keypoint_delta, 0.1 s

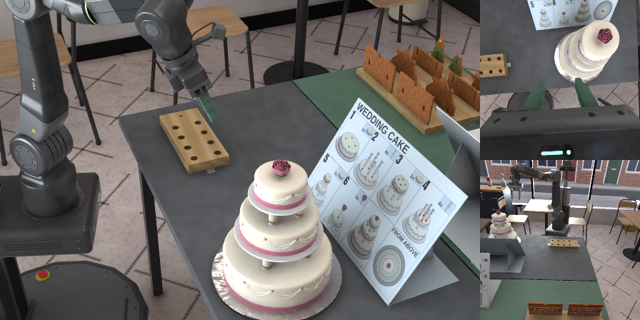R -62 727 1160, 36 93 11, 37 -3 -93, 52. Base. Camera 1913, 0 60 80, 100 0 0

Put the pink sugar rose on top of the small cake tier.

done
